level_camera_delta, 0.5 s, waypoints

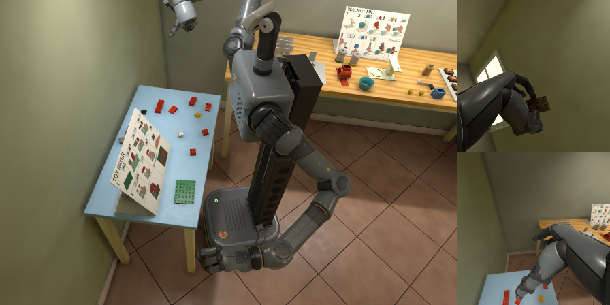R -163 780 1302, -46 84 28, 52 0 86, 71, tips 17 -13 122, 29 105 124, 6 44 76, -13 40 68. L -7 900 305, -81 58 -6, 56 80 22, 14, tips 17 -24 108, 26 -66 110, 6 -45 64, -14 -42 57. Base. Camera 1328, 6 79 62, 100 -7 0

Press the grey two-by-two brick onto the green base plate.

R477558477454532497501t500500500i500500500m500500500r500500498 L500500500500500500486t501497498i500506497m500500500r500500500
